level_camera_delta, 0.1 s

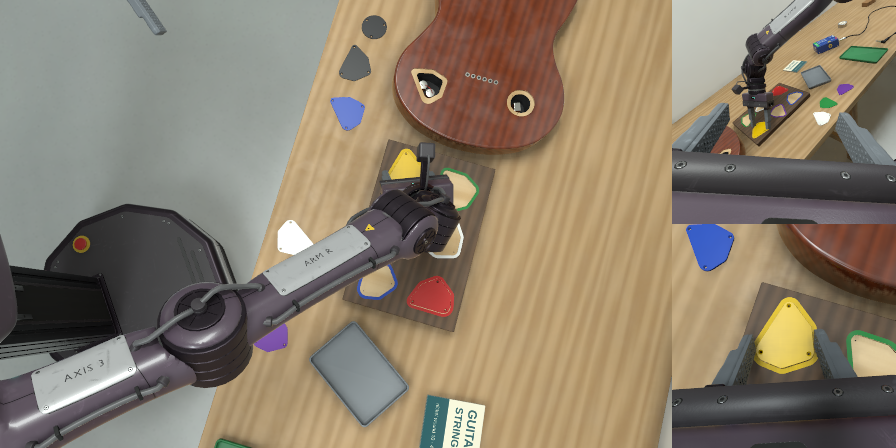R 126 959 233, -5 84 54, 100 0 10, 60. L -186 665 396, 55 29 -78, -81 39 -43, 110. Camera 993, 0 99 15, 100 0 0

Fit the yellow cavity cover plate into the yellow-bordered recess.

R500501500500500500515 L500500500500500500500
